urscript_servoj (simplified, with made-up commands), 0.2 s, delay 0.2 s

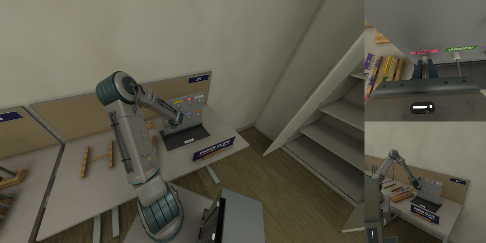R joints 36 39 -48 124 110 45 -121, 263 -494 170, 46 -45 -77, -71 -70 -1, 14. Torso joints 610. Base. Head -69 43. Camera -49 74 787, 26 -69 -68, -94 -35 0
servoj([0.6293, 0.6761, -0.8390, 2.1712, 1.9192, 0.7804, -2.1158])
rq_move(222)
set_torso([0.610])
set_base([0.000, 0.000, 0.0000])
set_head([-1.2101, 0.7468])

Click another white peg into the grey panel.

servoj([0.6293, 0.6944, -0.8258, 2.1386, 1.9282, 0.7767, -2.0974])
rq_move(243)
set_base([0.000, 0.000, -0.0002])
set_head([-1.2072, 0.7468])
